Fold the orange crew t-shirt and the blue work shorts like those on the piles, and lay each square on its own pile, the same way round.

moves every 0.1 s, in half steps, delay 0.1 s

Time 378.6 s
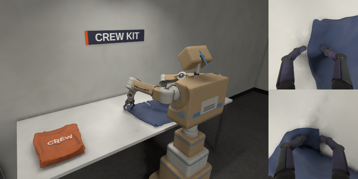C521 R584701680510596525592501461036t500473646i500526646e615619626 L486701624485591539593499536040t500529646i500472647e497608550

R506502497i500495500
R504500496t500505500 L506500499t500494500i500505500
Rt500505500i500495500 L506500499t500495500i500505500
R505502495t500505500i500495500 L506500499t500495500i500505500
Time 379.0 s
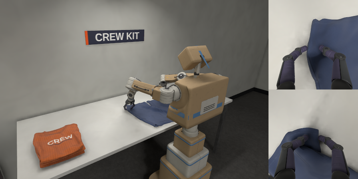C521 R583701680510596525592501461028t500478646i500522646e615619625 L486701625486591539593499536031t500524646i500476647e498608550

Rt500505500i500495500 L506502499t500495500i500505500
R505502495t500504500i500495500 L506502501t500495500i500505500
Rt500504500i500495500 Lt500495500i500505500
R507500493t500504500i500495500 L504502498t500495500i500505500
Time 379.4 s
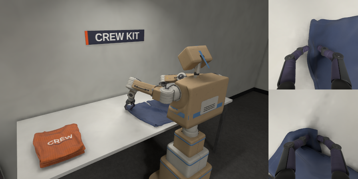C521 R583701680510596525592501461017t500483646i500517646e614620624 L487701625485591539593499537021t500518646i500481647e498608550

R507500493t500504500i500495500 L506502499t500495500i500505500
Rt500504500i500495500 Lt500495500i500506500
Rt500504500i500495500 Lt500495500i500506500
Rt500504500i500495500 Lt500495500i500506500
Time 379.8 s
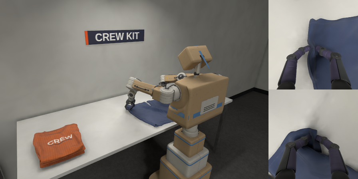C521 R582701680510596525592500461007t500488646i500512647e614620624 L487701625485591539593499537011t500513646i500486647e498608551

Rt500504500i500495500 Lt500495500i500506499
Rt500504500i500495500 Lt500495500i500506499
Rt500505500i500494499 Lt500495500i500506500
Rt500501500i500493499 Lt500500499i500507499
Rt500502499i500496499 Lt500498499i500503499
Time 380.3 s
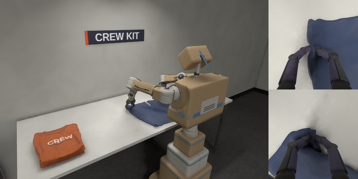C521 R583701680510596525592500461003t500490647i500510648e614620624 L488701625485591539593499537003t500509647i500489648e498608551

Rt500513494i500481491 Lt500487494i500519491
Rt500523488i500467480 Lt500476488i500532481
Rt500530482i500459470 L504502496t500470482i500541471
Rt500529482
